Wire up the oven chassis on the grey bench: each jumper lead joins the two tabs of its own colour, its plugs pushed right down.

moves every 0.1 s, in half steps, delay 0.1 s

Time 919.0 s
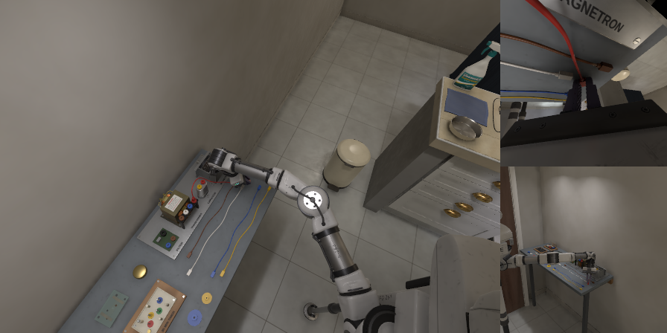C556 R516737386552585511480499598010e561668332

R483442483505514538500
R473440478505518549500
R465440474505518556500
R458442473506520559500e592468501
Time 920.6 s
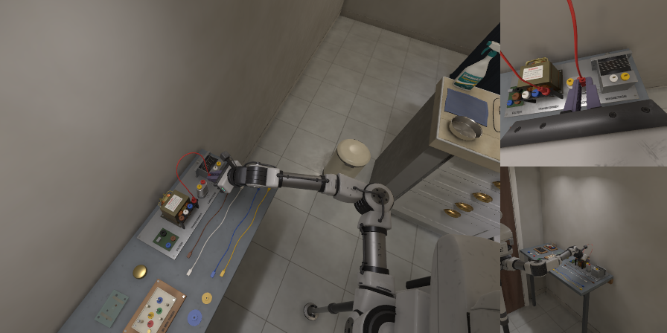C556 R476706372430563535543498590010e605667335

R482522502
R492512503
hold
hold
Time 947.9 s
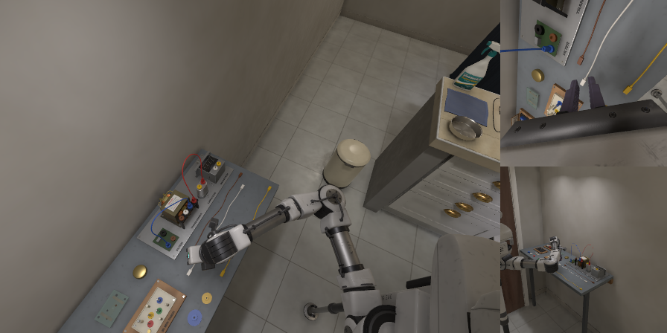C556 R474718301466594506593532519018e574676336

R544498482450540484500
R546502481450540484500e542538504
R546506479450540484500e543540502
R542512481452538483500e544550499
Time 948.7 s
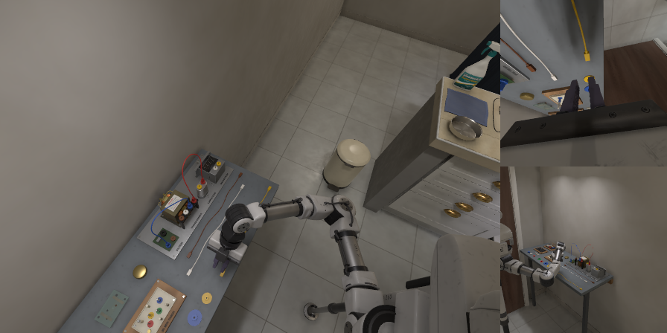C556 R491721293476588458589503455018e590694336

R502510499
hold
hold
R502514499
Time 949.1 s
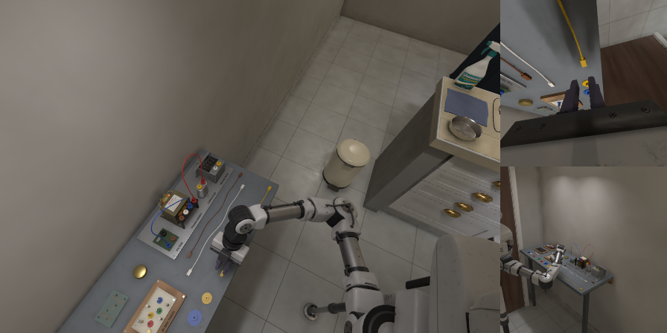C556 R493725293476587456588500453018e592696336

R504530499
R505542496500498500500
R505546496499498498500
R504542499
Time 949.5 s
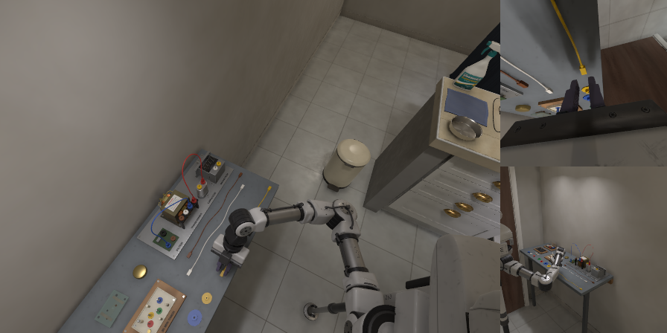C556 R493731292477587456589500454018e593699335

R503532501
R501522502
R500516500
hold
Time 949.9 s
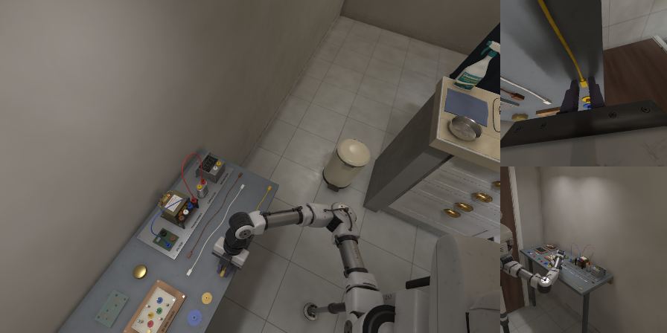C556 R494737292477587455589500454018e594703334

hold
R500506500
R500504500502500499482
hold
hold
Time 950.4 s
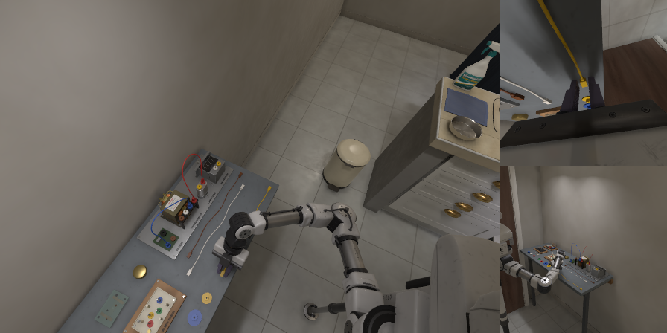C556 R494737292477587456589500454018e594703334

R500502500
hold
hold
R497500499
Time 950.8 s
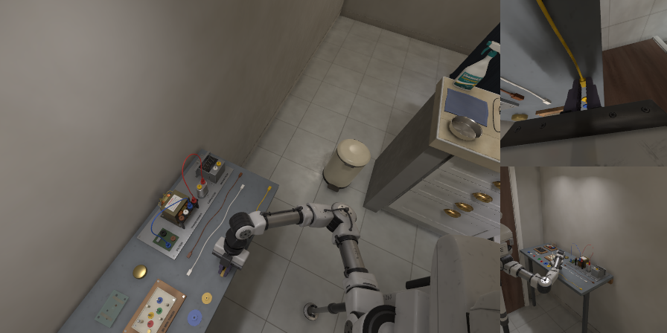C556 R494737292477587456589500454010e594703334

R497488497500498500500
R494472496503496503500
R490460495515488505500e483458511
R484456497529480509500
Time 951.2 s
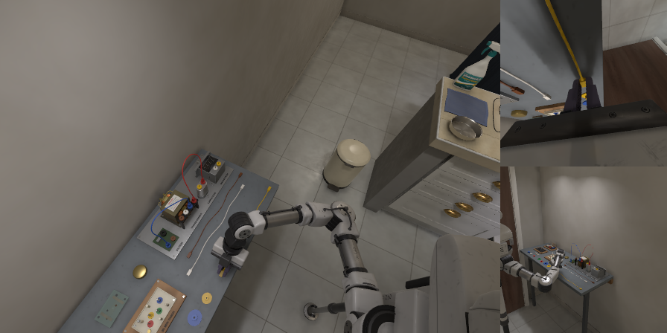C556 R493733291477587457590502456010e593702335

R478454504538472512500
R475452513543468514500
R474452522543466514500
R473456531545466513500
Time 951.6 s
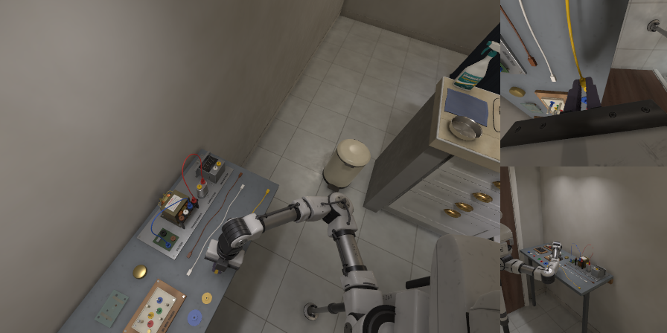C556 R489724293476595478596519479010e586689337

R473460542546468515500
R473462548546468515500
R475464556544466516500e501456497
R475466560546466515500e510462498
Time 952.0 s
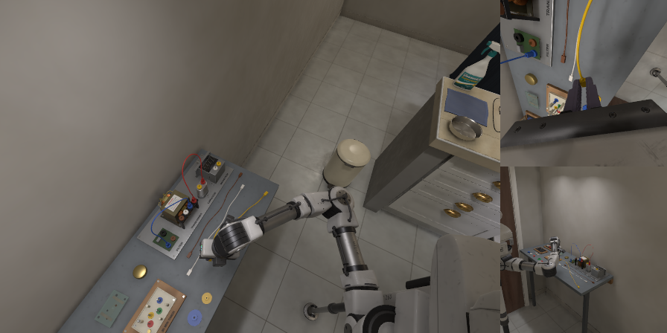C556 R483715302469595502594531510010e582679337

R476470568546468515500e521466499
R473472573545468513500
R474472582545466513500
R475476585546466515500
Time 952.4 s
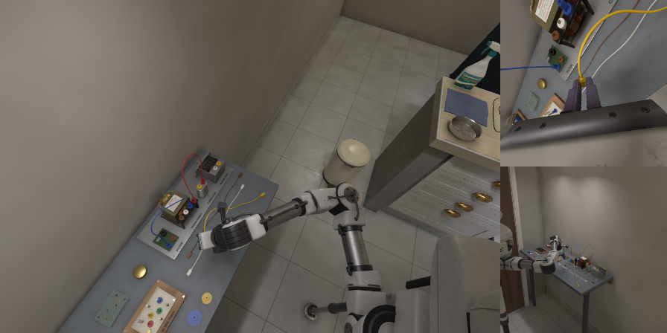C556 R477709317456587523585532543010e585672337

R477480591546468515500e542502500
R478484597546468515500e549510499
R480488603546466515500e548516498
R480492605544466516500e550522497
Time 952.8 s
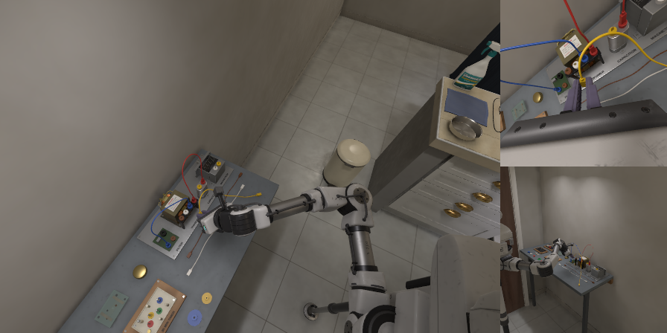C556 R473705336440571536568521571010e593672337

R483498606541468515500
R484504603539472514500
R488510589529480509500
R492518573517488507500e508518499
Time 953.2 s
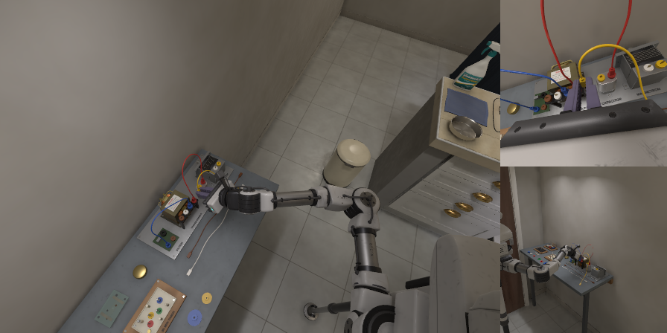C556 R469705358426554539549503587010e602678336

R495518546508494504500
R499518526
R497512510
R499506503
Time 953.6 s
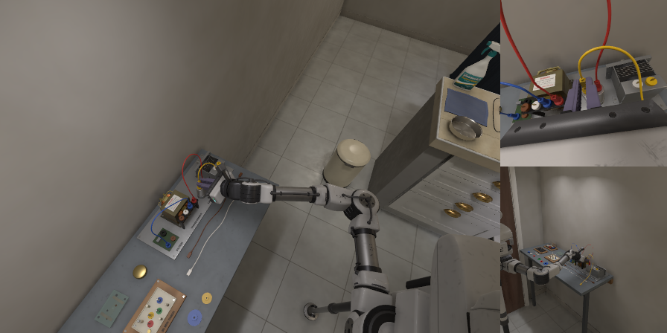C556 R468709366423550539545500589010e603680336

hold
hold
hold
hold
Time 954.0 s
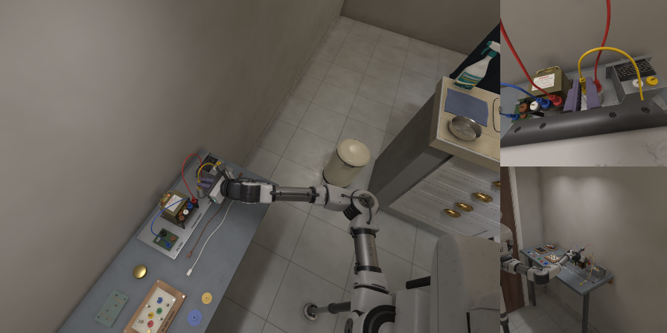C556 R468709366423550539545500589010e603681336

R497506499
R496512499
R496512499
R498510501
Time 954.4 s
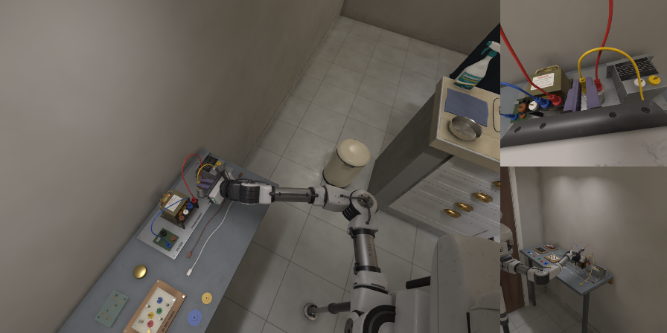C556 R467711366423550539545500589010e602682336

R500508500
R500508500
R500506500
R500506500
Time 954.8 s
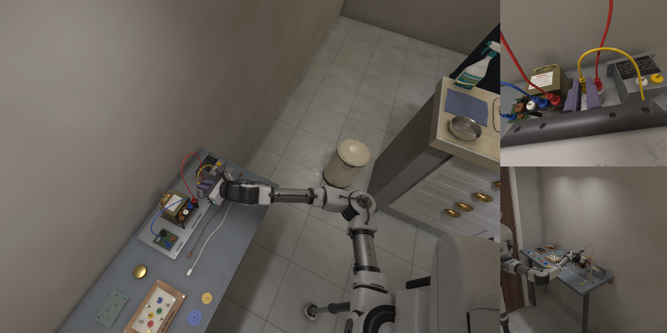C556 R467712366423550539545500589010e602683336

hold
hold
R499512503
R496520501
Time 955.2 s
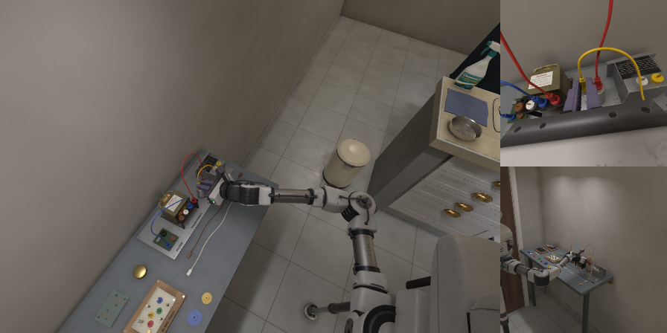C556 R467712366423550539545500589010e602684336

R495526504
R493528505
R493526505
hold
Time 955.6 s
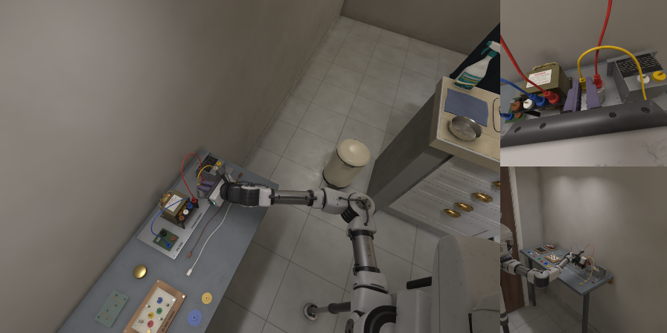C556 R467714366422549539545500589010e602686336

R493524505
R493522505
R495516504e496492501
R497508503e494482502
R498504501e496486501
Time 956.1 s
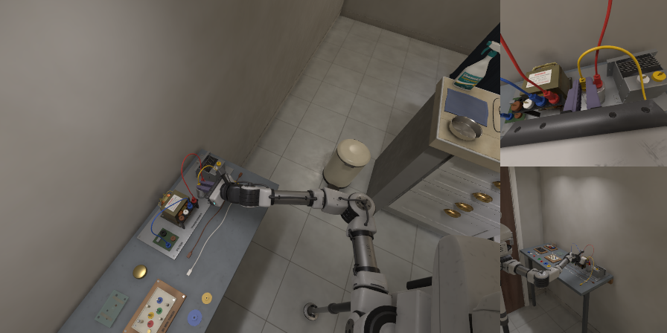C556 R467714366422549539545500589010e602686336

R498500501499500498510
R498498501499500498505
hold
hold
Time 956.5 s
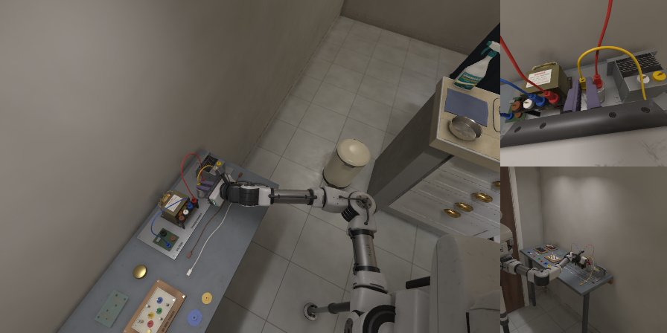C556 R467714366423550539545500589010e602684336

hold
hold
hold
hold
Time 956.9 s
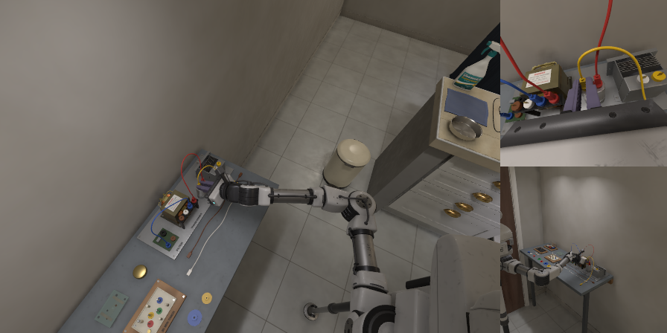C556 R467714366423551539545500589015e602683336

hold
hold
R516494492
R534486483499500498500
R553478477494500489500
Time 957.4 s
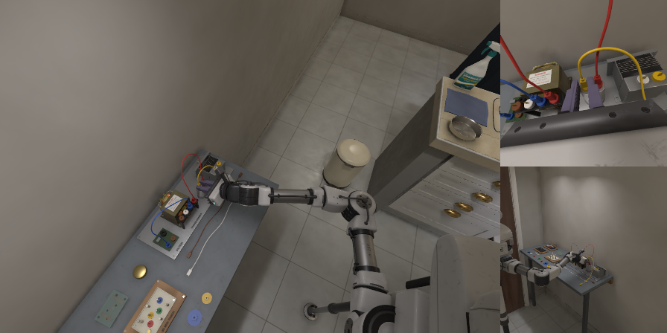C556 R468714366423551539545500589015e603683336

R561474474489500476503
R565480479483498457500
R565488485476496445500e487384488
R564492494472496440500
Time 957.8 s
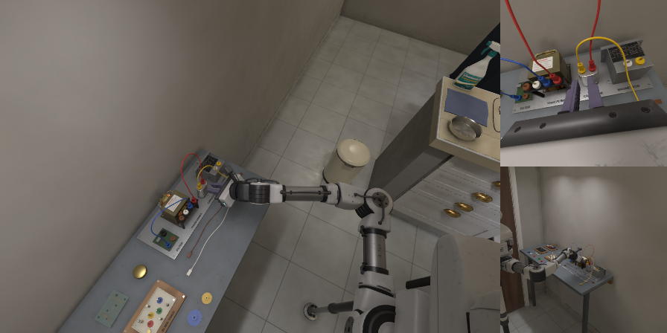C556 R480709361432565535545498589015e610670334

R563496498471496438500
R565502502471496438500
R567506510471496438500e438464499
R571512515471496436500e430474500
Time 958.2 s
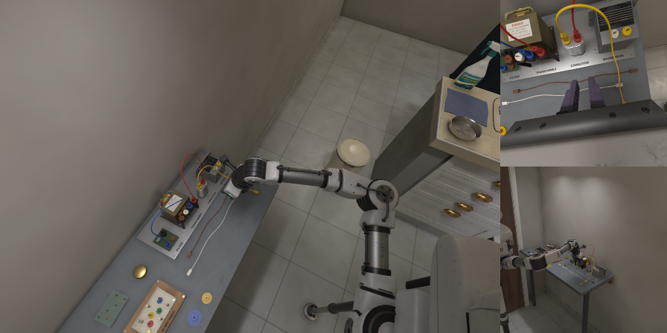C556 R494708361466592518542498591018e602656333

R573514519471496436500e423484500
R575522524473498437500e420498501
R579530529473498437500e420512501
R577540530475496441500
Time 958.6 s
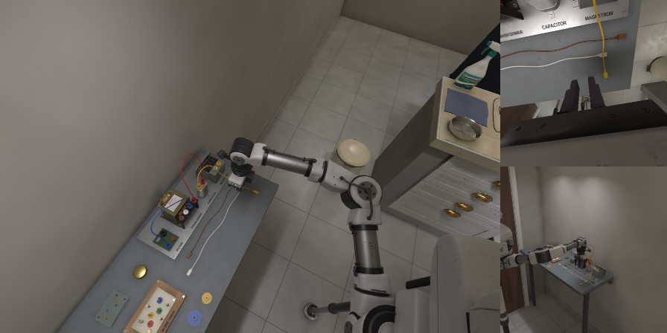C556 R509711365509600498538498592018e587652333

R568548529477496447500
R548552521485498465500e450530503
R528548513493500481500e472512499
R513530508e489500498
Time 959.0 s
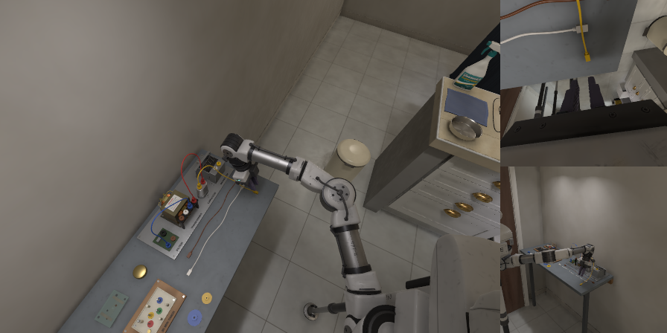C556 R523721370543589483536500593018e574659334

hold
hold
hold
hold
hold
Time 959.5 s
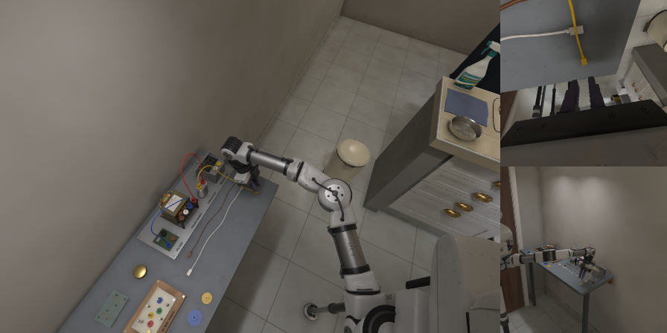C556 R525724371545587482536500593018e573659333

R501514504
R501530508501498502500
R501544508501496502500
R501548508501496502500
R500546506501498502500
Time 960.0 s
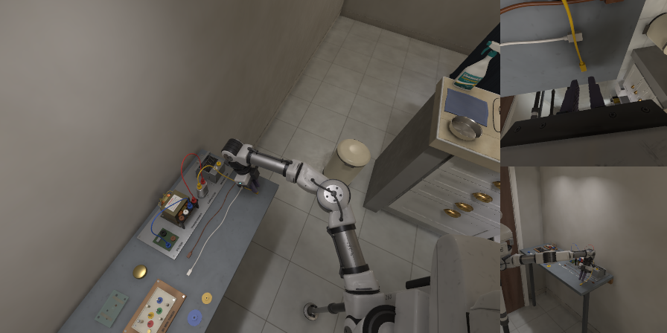C556 R525729372545588483535500594018e573662334

R499536504
R501524502
R500514500
hold
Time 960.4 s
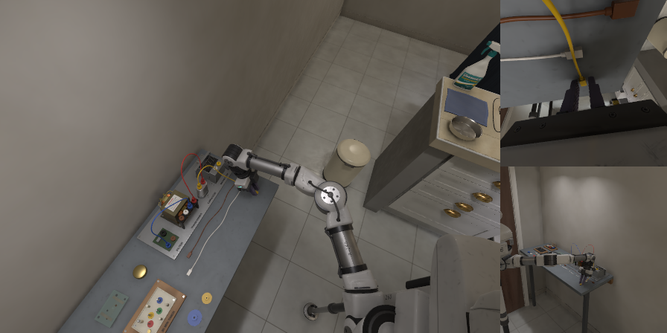C556 R525737373544588484534500594018e573666335

hold
R499504498500500500482
hold
hold
hold
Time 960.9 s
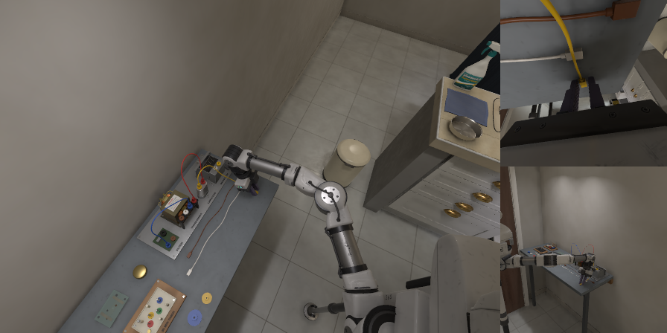C556 R525737373544588484534500594013e573666335

R501504502
Re497494499
R501496502
R501482502501500502500
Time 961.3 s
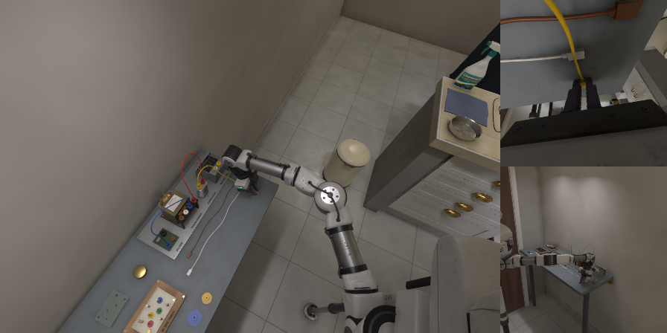C556 R525737373544588484534500594010e573666335

R497462503504500511500
R493446505511502524500
R486440509516504539500
R479438512519504546500e586452492
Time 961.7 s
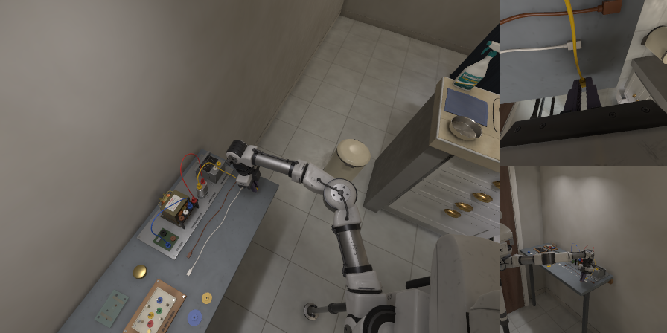C556 R524729374534593489535499594010e578661335

R471440515520504550500e585458488
R464444517523504551500e581472488
R459450521523504551500e575490490
R456452524521502552500e568502493
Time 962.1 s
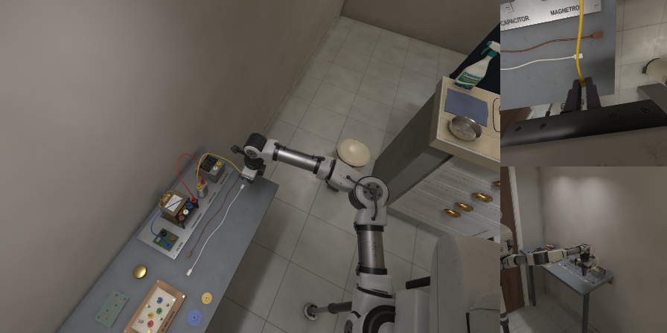C556 R517718377498600503538498592010e595653333

R450458527521502552500e561512493
R447462530523504551500e552522496
R442468529523504551500e544532499
R439472532521504552500e538534499
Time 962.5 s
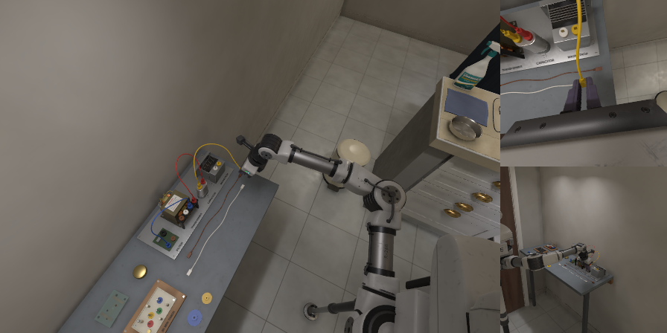C556 R506709383463591519541498591010e607655331

R438482535522504554500
R433490537523504553500
R434500534521504546500
R440512528515502535500
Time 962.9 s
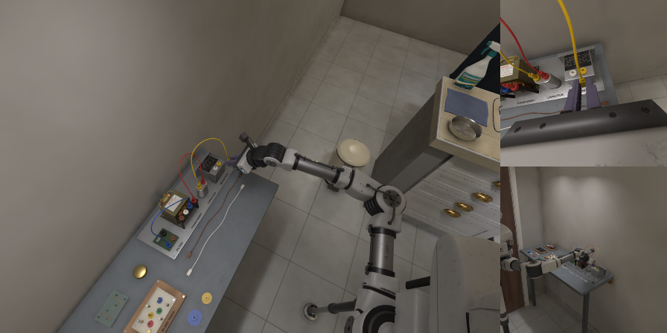C556 R493705390434567533545500590010e613664332

R457520522510500522500e481540511
R473524514e487518505
R488518507e487510505
R496510501500502500500e496508501
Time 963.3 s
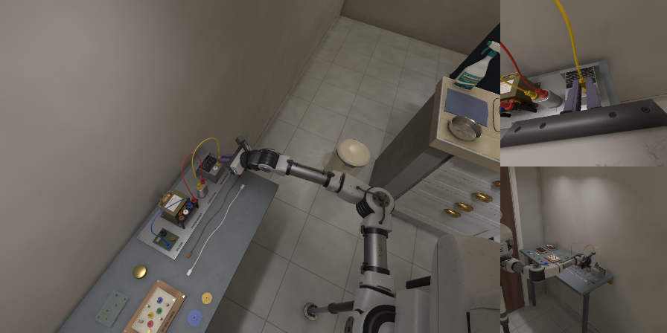C556 R485709394425555537545500589010e610672334

R500504500
R500502500500500500500
hold
hold
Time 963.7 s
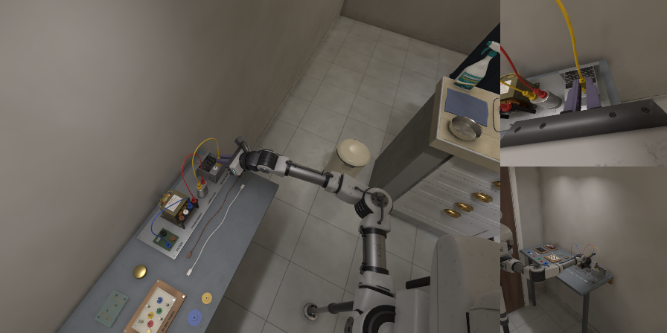C556 R484710394426555537545500589010e610673334

hold
R500508500
R498514501
R499516503
R501512502
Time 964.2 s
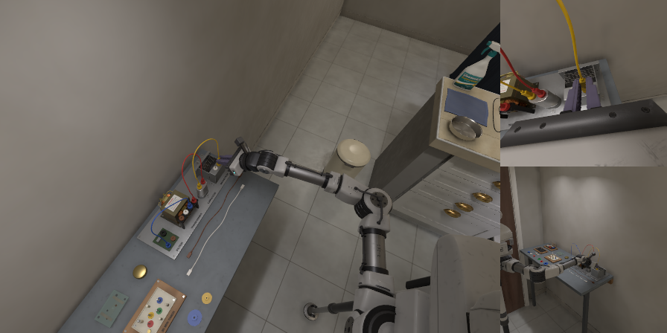C556 R484711394425555537545500589010e609674334

R500508500
R500506500
R499506498
R500508500
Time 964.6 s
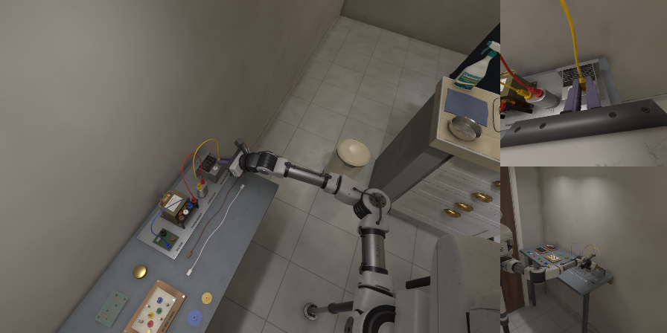C556 R484713394425555537545500589010e609675335

hold
hold
R498514501e496498501
R499522503e494504502
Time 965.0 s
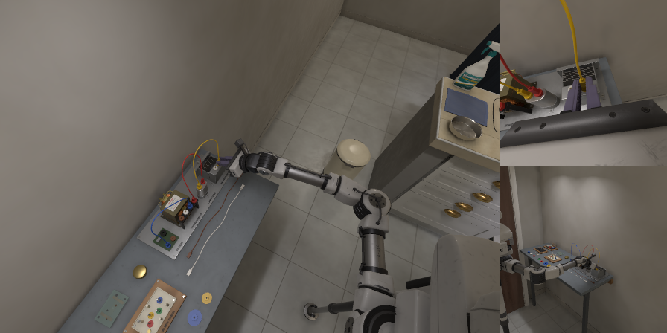C556 R484713394425555537545500589010e609676335

R499526503e492508503
R498530505e494510500
R498526505
R496526506
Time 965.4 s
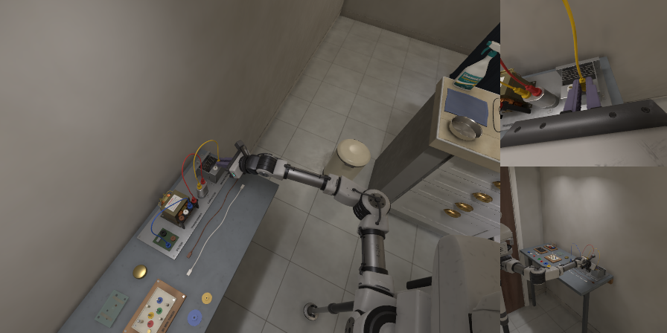C556 R484715394424554538545500589010e609677335

hold
R498524505
R499518504
R501510502
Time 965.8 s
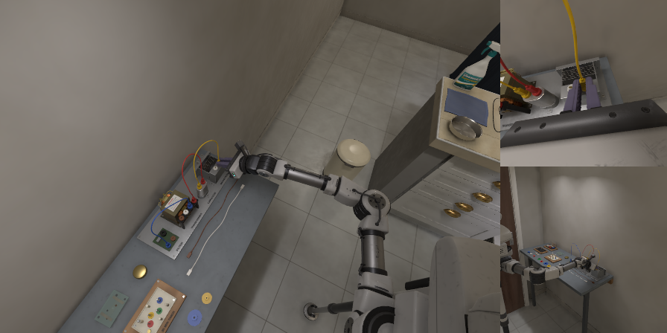C556 R484715394424553538545500589010e609677335

R503504501
R503500501499502496510
R504500501499500498505
hold
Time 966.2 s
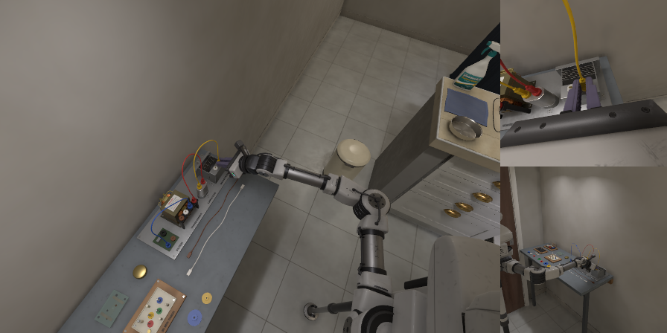C556 R484715394425555538545500589010e609676335

R503498501
hold
hold
hold
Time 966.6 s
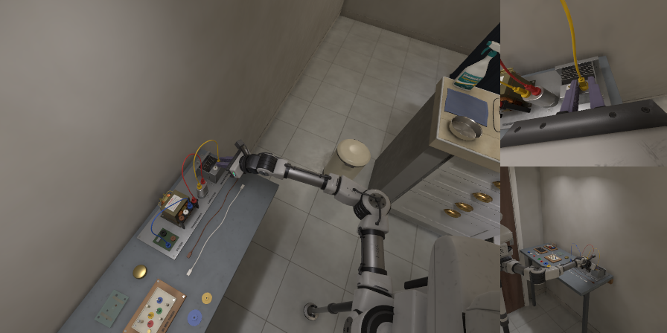C556 R484715394425555537545500589015e610676334

hold
R516492492
R533484484497502499500
R544476474490508497500
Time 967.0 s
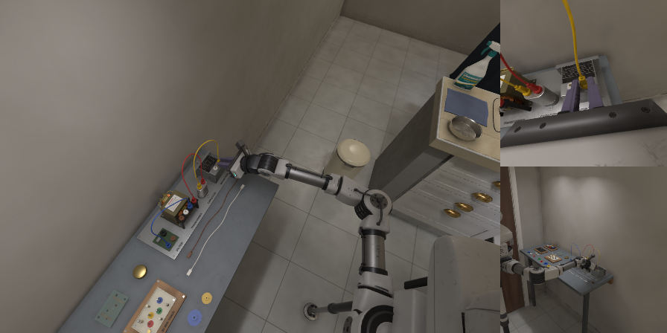C556 R486714393425555537545500589015e611676334

R545476465479516495503e534454483
R535482456466526489500e512440487
R523486447454534485500
R507490436450540484500
